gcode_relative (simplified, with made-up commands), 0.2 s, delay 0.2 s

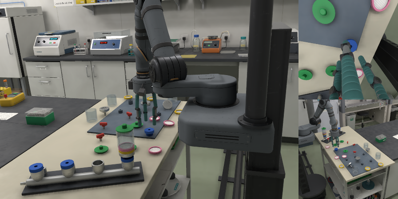R 370 -167 79, 1 1 -100, -58 -81 -1, 57. Base. Camera -25 944 564, 30 -90 -31, -95 -30 -6

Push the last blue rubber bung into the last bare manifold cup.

G91 G1 X-0.4 Y-0.6 Z-4.4
